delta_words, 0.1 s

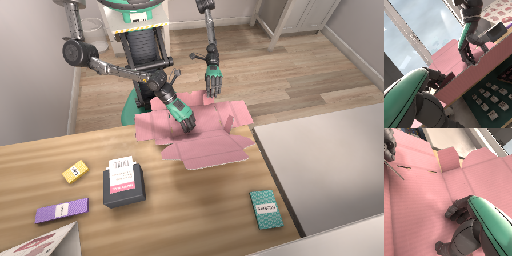R 0 680 460, 0 100 -1, 85 0 -52, 51, tips 15 14 125, 21 79 126, 4 81 126, -12 81 122, -28 82 110. L 115 672 623, -2 76 -65, 3 65 76, 89, tips 15 5 124, 21 -99 125, 4 -98 125, -12 -99 122, -27 -98 106. Base. Camera 1447, 4 84 53, 100 -5 0

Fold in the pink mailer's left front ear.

R left 3 down 13 away 1 tipleft 1 open 6t503496501i500505500m500499500r500500500 L right 22 up 19 near 1 tipaway 0 close 1t500500500i500500500m500500500r500500500l500498500 B500500500
